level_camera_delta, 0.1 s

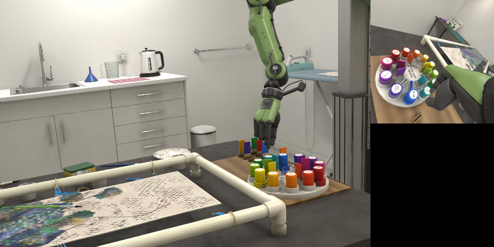R 237 345 1250, 1 100 8, -57 7 -82, 5, tips 15 33 124, 16 62 125, 7 43 74, -10 40 66. Base. Camera 450, -2 21 98, 100 7 0

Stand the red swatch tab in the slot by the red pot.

R500500517505483492499t500500500i499500500m500500500r500500500 B500500500
